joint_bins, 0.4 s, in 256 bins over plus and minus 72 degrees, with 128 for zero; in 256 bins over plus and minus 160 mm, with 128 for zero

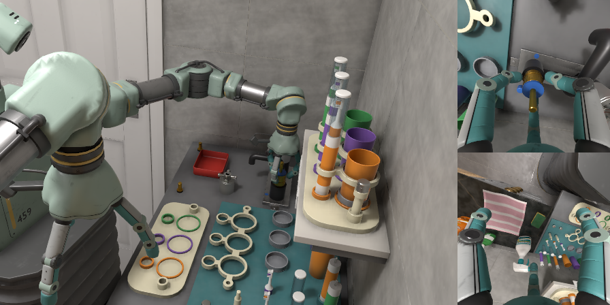R joints 122 38 -77 111 -107 140 119, 360 -162 396, 0 0 -100, 0 100 0, 142, tips 0 -82 147, 71 41 147, -71 41 147. L joints 82 74 -85 77 -125 106 115, 454 574 94, 0 0 -100, -82 57 0, 44, tips 0 30 146, 26 -16 146, -26 -15 146. Torso joints 407. Base. Camera 669 -507 841, -28 80 -53, 93 37 7

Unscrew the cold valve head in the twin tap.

128 128 128 128 128 128 128 255 128 128 128 128 128 128 128 128 128 132 128 122 128 130 126 47 78 128 128 128 128 128 128 128 128 128 128 128 128 128
